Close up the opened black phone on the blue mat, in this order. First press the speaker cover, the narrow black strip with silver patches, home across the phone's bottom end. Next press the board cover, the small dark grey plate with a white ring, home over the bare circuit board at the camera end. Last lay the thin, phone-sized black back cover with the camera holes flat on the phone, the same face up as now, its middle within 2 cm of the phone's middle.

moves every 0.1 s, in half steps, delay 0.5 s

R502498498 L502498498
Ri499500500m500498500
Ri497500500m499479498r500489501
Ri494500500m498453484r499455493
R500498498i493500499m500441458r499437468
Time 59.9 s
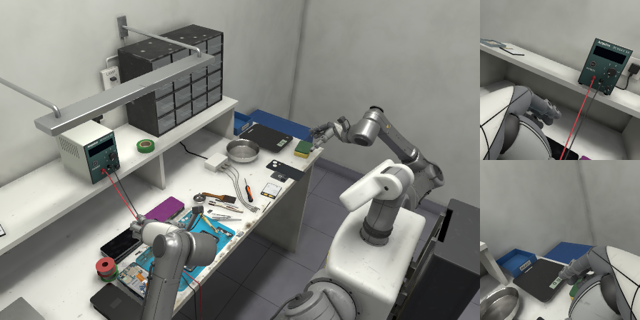C536 R583690555425564514520502598104t509490633i525612635m507613635r489613631e689706520 L455688436493557582600508502104t509510633i525388635m507387635r489387631e467717330

Rm501457454r500446443
Rm502482466r501474449
Rm501496486r501494475
Rm500499493r501499493
Rm500500495r501501497
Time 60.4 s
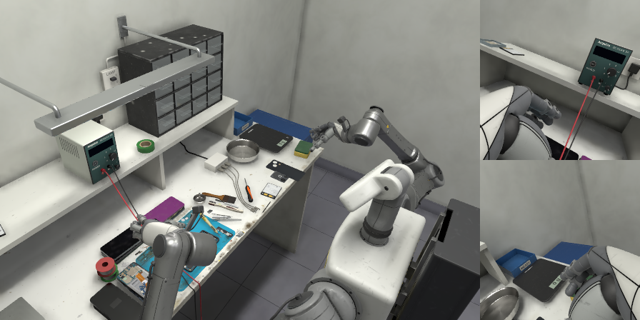C536 R584690555425564514520502598095t509490633i522612635m505589632r488597632e689706520 L455688436493557582600508502104t509510633i525388635m507387635r489387631e467717330

hold
R498500498t500503501i499493502r500501498 L500500496
R476510501497492508500t501507501i499490502 L495500489
R446520505494482521500t502510501i500487501 L487498479
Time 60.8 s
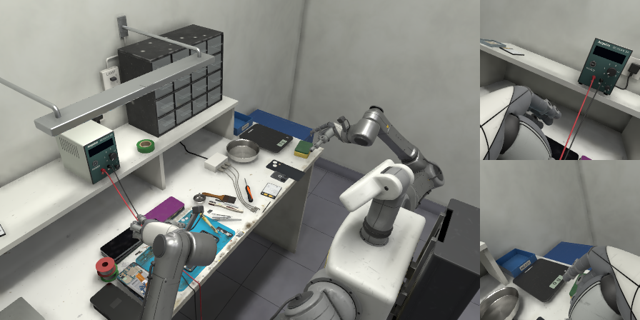C536 R583690555425564514520502598074t509490633i517612634m507547585r489543575e689706521 L455688436493557582600508502104t509510633i525388635m507387635r489387631e467717330

R413516500497470541500t502511500i500488500 L478498464
R390504493499462559500t501509499i500490497 L468498450
R391484481503458570500t502509498i500491494 L458500435e536510435
R404466471503460576500t502509495i500491491 L451498425e542514432
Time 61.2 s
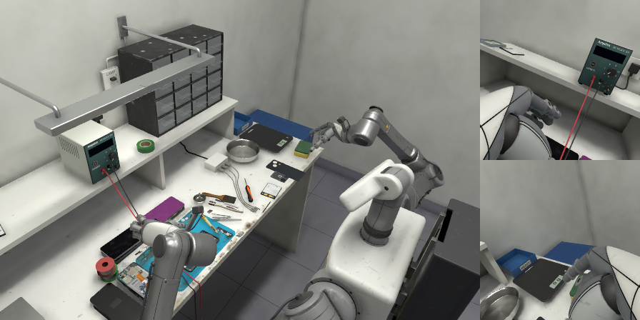C536 R583691555424564513519502598071t509491633i516609635m507547580r489544572e689706521 L455688435493557582600508502104t509510633i525388635m507387635r489387631e467717330

R423454461504464582500t502510492i500491491 L446498420e544512432
R442448453504468584500t502510490i500490494 L446500418e545510436
R463448446502470584500t502510493i501490497e400620440 L448500420e544510446
R481452446500472585500t502509496i501490499e365628416 L450498423e539510457
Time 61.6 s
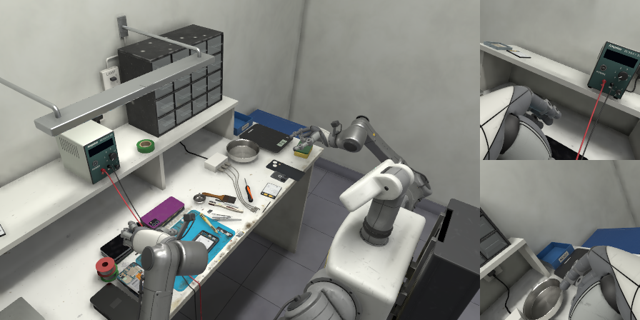C536 R563692554408538493495507600049t511505634i516593634m507547580r489544571e682720521 L450688427493557582600508502104t509510633i525388635m507387635r489387631e470717321

R491464447492474584500t501507499i501490500e316640377 L456498433e530510468
R493474440484472583500t501505500i501490500e275626344 L461500442
R474492439468466568500t501504500i501495500e304584349 L470500453
R445514444449456546500t501505500i501495500e371542383 L480498466
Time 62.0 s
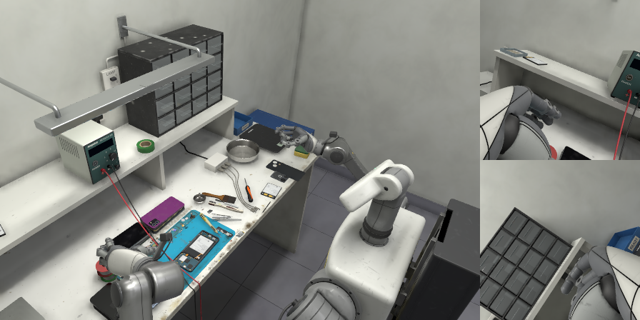C536 R548681545406485468469493595030t514517624i516580624m507547580r489544571e665746514 L438688411494557582600508502104t509510633i525388635m507387635r489387631e479719307

R445520464452460522500t501506500e435516431 L492498481
R472512483475478509500i500498500e474506471 L499496494
Rt501505500e495500495
Rt500501500i500499500
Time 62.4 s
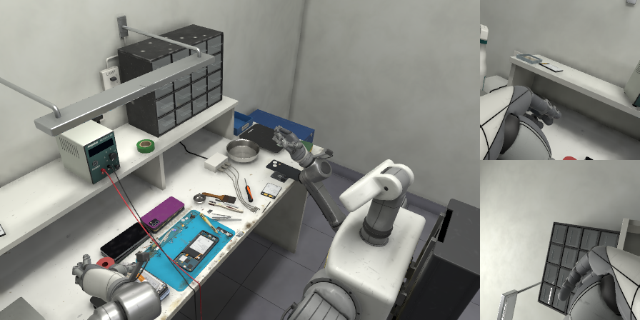C536 R546672532437436456458480589016t516526622i518568624m507547580r489544571e632771492 L429688398494557582600508502104t509510633i525388635m507387635r489387631e486721300

Rt500504499i500496498m500500499r500500499
Rt500502500i500500499m500500501r500499500
R504498502t500502499i500498499m500500501
R506498501t500501500i500502501m500500501 L504496502
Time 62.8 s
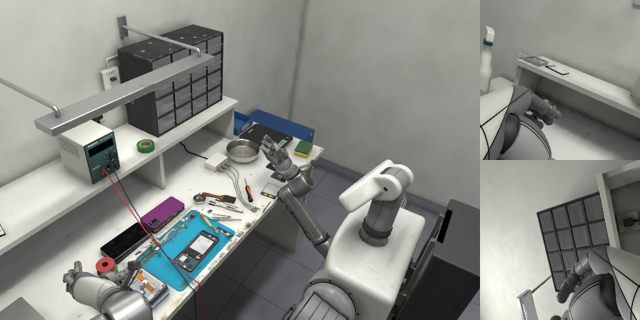C536 R538674526457417463442494581008t517532622i519566624m507547580r489544571e614777476 L427688394493557582600508502104t509510633i525388635m507387635r489387631e488721298

R506498501
Rr500501500
hold
hold
R457510475473474497500
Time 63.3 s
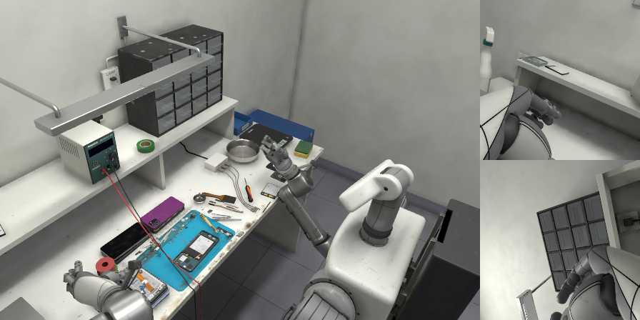C536 R538674526457418463442494581004t517535622i519564623m507547580r489543571e615777476 L427689394493557582600508502104t509510633i525388635m507387635r489387631e488721298

R413518448447448496500
R395518430435434494500
R500500502500500500500
L502498502
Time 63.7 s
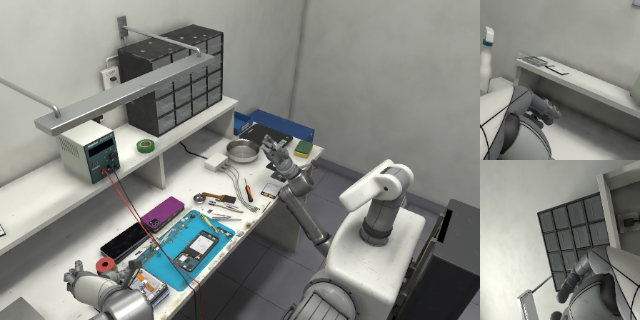C536 R539674526457418463442494581004t517536622i519566624m507547580r489544571e615777476 L427688394493557582600508502104t509510633i525388635m507387635r489387631e488721298

hold
hold
hold
R502500500
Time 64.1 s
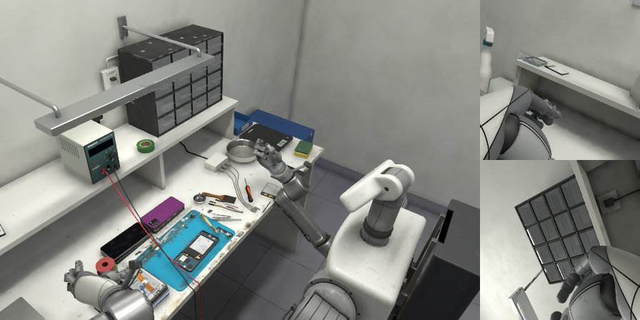C536 R532675523461413469431505572004t517536622i519566624m507547580r489544571e616776478 L427688394493557582600508502104t509510633i525388635m507387635r489387631e488721298

R508496497
R513494492
R517492490
R513494494
L504496500
hold
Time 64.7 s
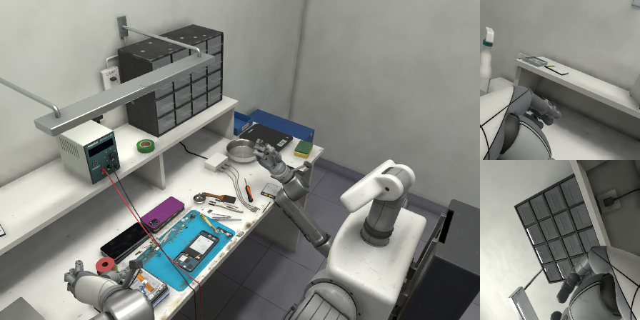C536 R532675522461413469431505572004t517536622i519566624m507547580r489544571e616776478 L427688394493557582600508502104t509510633i525388635m507387635r489387631e488721298

R502498500
hold
R504494502 L502494500
R502486502e498486500 L502484500e498488502
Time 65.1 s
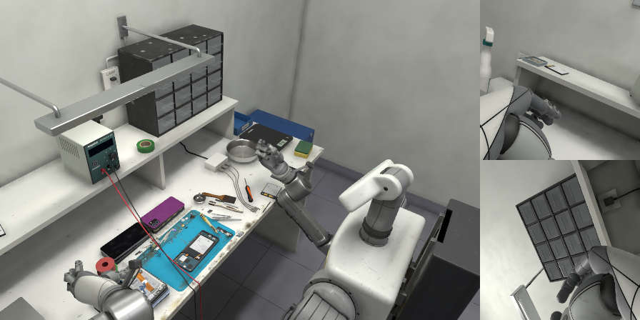C536 R534674521461413469431505572004t517536622i519566624m507547580r489544571e619776478 L427688394493557582600508502104t509510633i525388635m507387635r489387631e488721298

R502474500e498474496 L502472502e500474502
R504464500e497462492 L504462502e500462500
R504456500e500458502 L504454500e498456500
R502446502e502452516 L502444500e494450501
R502446502e502452514 L502444502e494450503
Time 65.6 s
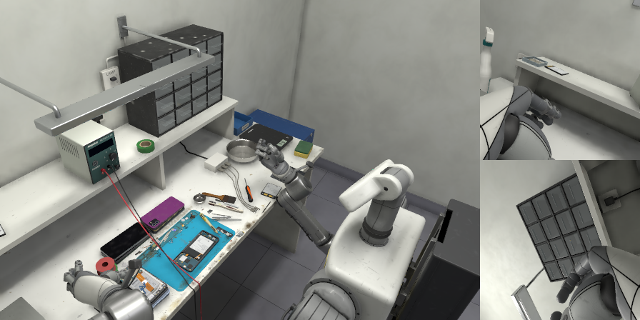C536 R534674521461413469431505572004t517536622i519566624m507547580r489544571e619776479 L427688394493557582600508502104t509510633i525388635m507387635r489387631e488721298

R502450500e499454506 L502448502e496452502
R504454500e498456502 L504454500e498456500
R504458500e498458498 L504458500e500460500
R504458500e498458498 L504456500e500460502
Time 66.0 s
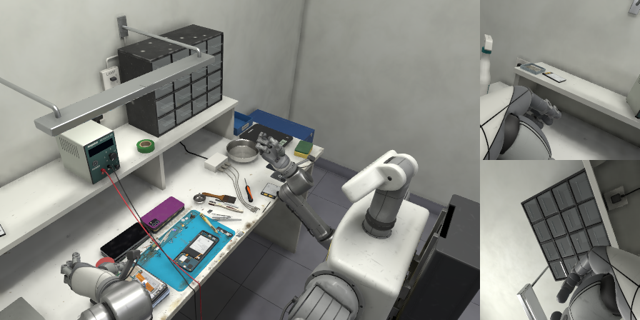C536 R534666521461413469431505572004t517536622i519566624m507547580r489544571e619769479 L427679394493557582600508502104t509510633i525388635m507387635r489387631e488714298

R502460500e498458496 L502458502e500460502
R502456502e498456500 L502456502e500458502
R502456502e498456500 L502454500e500456502
R504454500e498456500 L504452500e498456500
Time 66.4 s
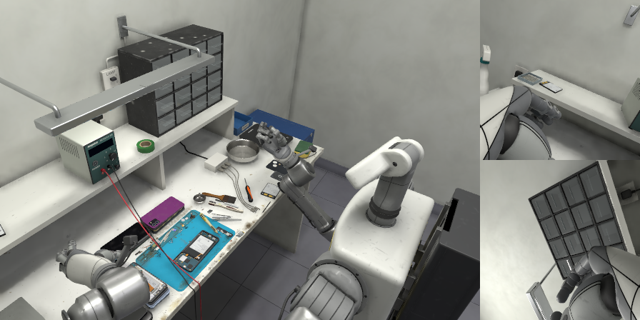C536 R534655521461413469431505572004t517536622i519566624m507547580r489544571e620759481 L427669394493557582600508502104t509510633i525388635m507387635r489387631e487703298

R504456500e498458500 L504454500e498458500
R504456500e498458500 L504456502e498458502
R502458502e498458498 L502458502e500460502
R502458502e498458496 L502458500e500460502
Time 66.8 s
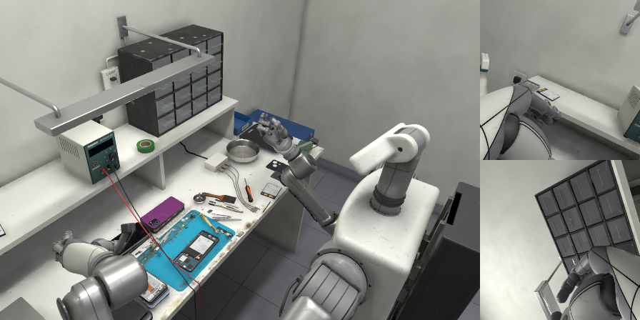C536 R534648521461413469431505572004t517536622i519566624m507547580r489544571e620751481 L427662394493557582600508502104t509510633i525388635m507387635r489387631e487695298

R504458500e498458496 L502456500e500458502
R504456500e498458498 L504454500e498456500
R504458502e498458498 L504456502e500458502
R504464502e495460489 L504464502e502464502
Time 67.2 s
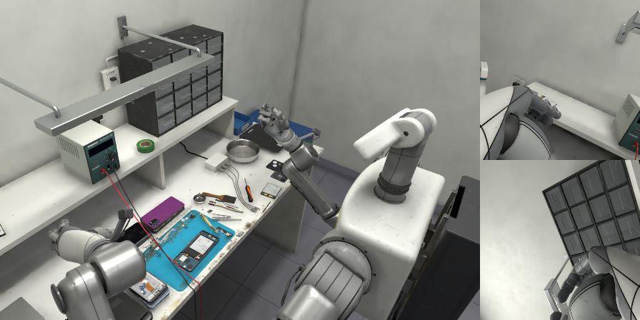C536 R534638521461413469431505572004t517536622i519566624m507547580r489544571e620741481 L427652394493557582600508502104t509510633i525388635m507387635r489387631e487686298

R502476502e494468483 L502474502e504474502
R502488500e495484489 L502486500
hold
hold
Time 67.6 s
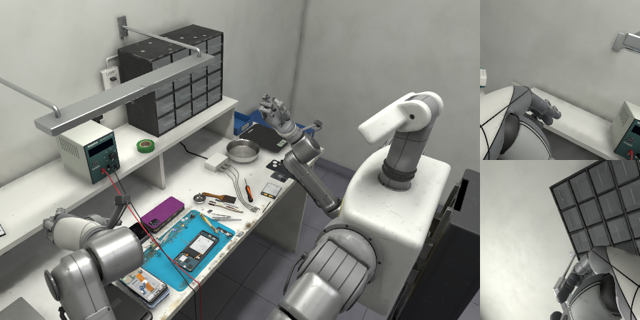C536 R534629521461413469431505572004t517536622i519566624m507547580r489544571e620733480 L427642394493557582600508502104t509510633i525388635m507387635r489387631e487677298

hold
hold
R499502488482502502500
R489510479462506505500
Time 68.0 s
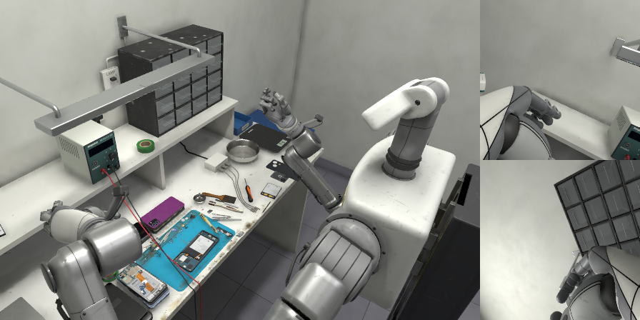C536 R534625521461413469431505572004t517536622i519566624m507547580r489544571e619726478 L427639394493557582600508502104t509510633i525388635m507387635r489387631e488671298

R484520482446514503500
R483528494437520500500e505498507
R488538503435524494500e503492540 L504496502
R495546505438526487500e486488548
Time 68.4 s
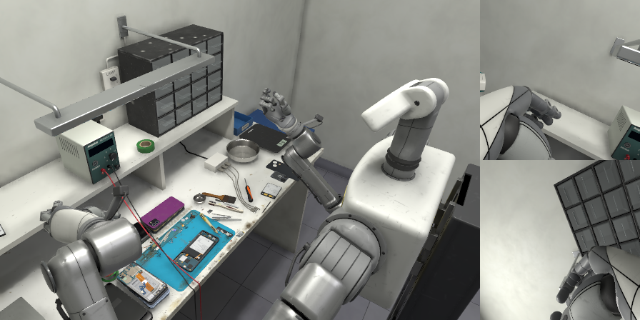C536 R534625521461413470431506572004t517536622i519566624m507547580r489544571e619726478 L427638394493557582600508502104t509510633i525388635m507387635r489387631e488671298

R498548498447526482500e466490536
R495546489453518480500e451490524
R466548482446492490500e446490523
R433556478436466504500e452488522
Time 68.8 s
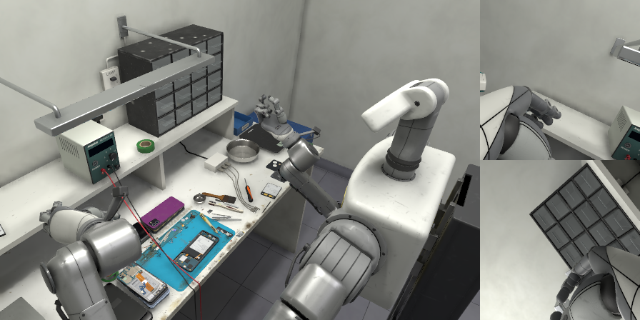C536 R530628519461408504437529572004t517536622i519566624m507547580r489544571e620727473 L427638394493557582600508502104t509510633i525388635m507387635r489387631e488671298

R412562472429452511500e459486529
R407568467427450511500e466488520
R409578465422454505500e468488520
R417590464417462498500e470488518
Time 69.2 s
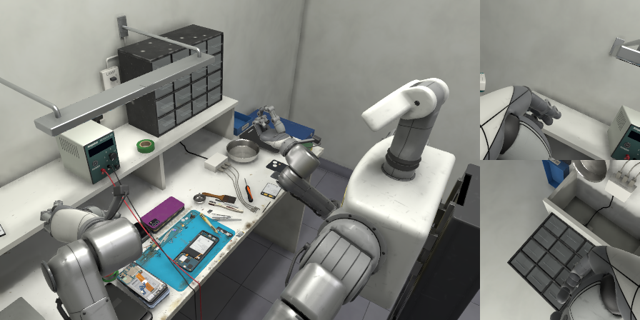C536 R529639520456422545454562563004t517536622i519566624m507547580r489544571e615725481 L427638394493557582600508502104t509510633i525388635m507387635r489387631e488671298

R431598462414470488500e471486524
R445604462413478480500e469490510
R461604462412488474500e469488514
R475604461412496470500e477486525
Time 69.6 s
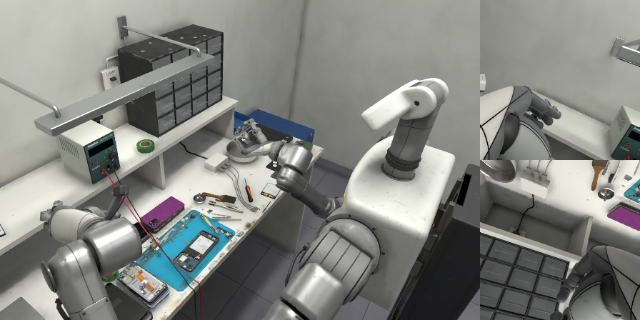C536 R509655514441450563438578505004t517536622i519566624m507547581r489544571e607723485 L427638394493557582600508502104t509510633i525388635m507387635r489387631e488671298

R489598463413504466500e479486523
R501592462415510462500e477490511
R511582456418514458500e475488513
R516576452422518455500e479486523
